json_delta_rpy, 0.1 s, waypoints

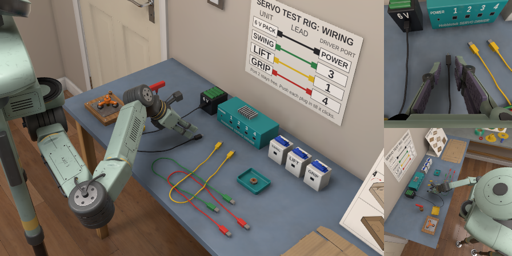R 655 -79 62, 68 6 -73, 8 -100 0, 28. Base. Camera 137 -1165 1013, 35 70 -62, 90 -44 0

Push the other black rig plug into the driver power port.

{"arm": {"position": {"x": 4.4, "y": 0.0, "z": -4.0}}, "base": {"forward": 0.3, "left": 0.1, "turn_left": 0.0}}
